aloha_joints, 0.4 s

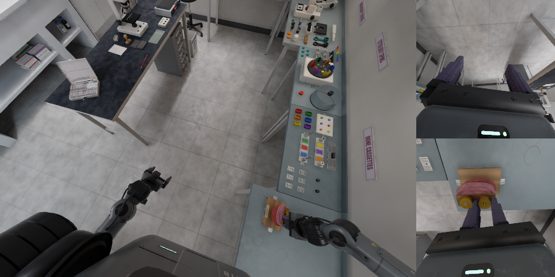R joints 52 79 -107 120 -42 -30 20, 218 -378 182, 0 0 -100, -99 -15 0, 27. L joints -52 14 0 128 0 -50 1, 230 291 183, 44 5 -90, 19 97 15, 94. Torso joints 657. Base. Camera 213 18 984, 34 11 -93, 32 -95 0
[-0.906, 0.246, 0.002, 2.232, -0.007, -0.877, 0.012, 1.00, 0.915, 1.381, -1.873, 2.098, -0.738, -0.527, 0.344, 0.29, 0.657, 0.000, 0.000, 0.000]

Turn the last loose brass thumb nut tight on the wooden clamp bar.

[-0.906, 0.246, 0.002, 2.233, -0.006, -0.878, 0.012, 1.00, 1.002, 1.394, -1.985, 2.106, -0.706, -0.527, -0.619, 0.29, 0.656, 0.000, 0.000, 0.000]
